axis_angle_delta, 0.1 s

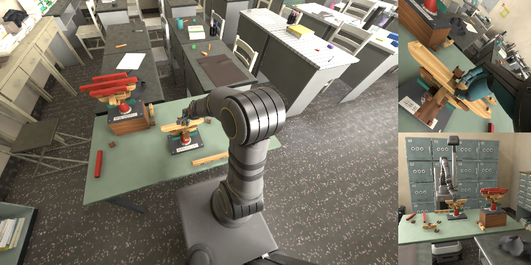R 482 59 184, -1 9 -100, 100 4 -1, 15, tips 14 25 105, 18 53 106, 3 52 105. Base. Head -17 55. Camera 9 138 766, 55 -17 -82, -30 -96 0

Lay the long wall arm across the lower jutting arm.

position: 0.0 -0.1 -0.8; rotation: 0.98 -0.07 -0.17 0.1; gripper: 0.0; thumb: 0.1 1.6 -0.5; index: -0.1 -0.8 -0.3; middle: 0.1 -0.7 -0.3
base: 0.0 0.0 0.0
